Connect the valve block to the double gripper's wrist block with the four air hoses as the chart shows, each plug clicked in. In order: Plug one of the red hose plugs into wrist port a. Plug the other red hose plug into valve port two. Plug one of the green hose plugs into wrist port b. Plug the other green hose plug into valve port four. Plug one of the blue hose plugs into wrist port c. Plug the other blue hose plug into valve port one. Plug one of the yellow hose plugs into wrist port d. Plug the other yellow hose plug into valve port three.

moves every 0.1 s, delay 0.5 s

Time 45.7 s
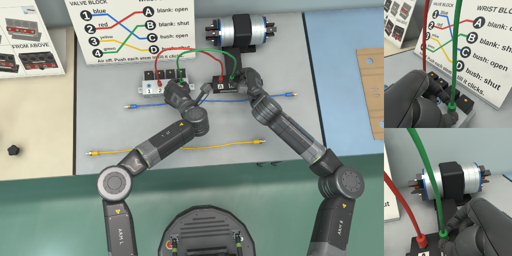C577 R538757355443577529540496592002t515536623i516561625m507545562r490543555l478542551e610726260 L492757351518575563591511460003t516466624i516440627m507455562r490457556l478458551e449710259

R500500499i499501500m500499507r500499504l501499504 Lt499503501m499501508r500501504l501501504
R500500498m499500506r500499507 L500501498r500501506l501502504
Rt500499500m500500502r500499505l500499504 Lm500500505r500501505l500501504
Rm500500502r500500504l500499504 Lm500500502l500500504
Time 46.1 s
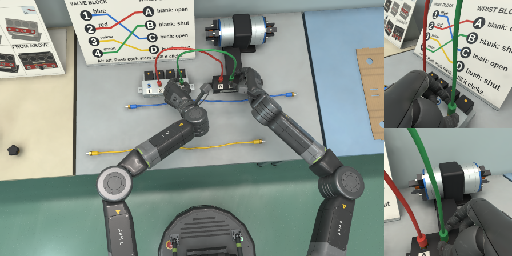C577 R538757355443577529540496592009t515531623i516566625m507545563r490542556l478541551e610726260 L492757352518575563591512460009t516470624i516436626m507455563r490458556l478459551e449710259

Rm500500502l501499503 Lm500500502r500500502
Rr500500501 Lr500500501
R503495498m500501502 L498494495
R509488495e509492498 L496486488
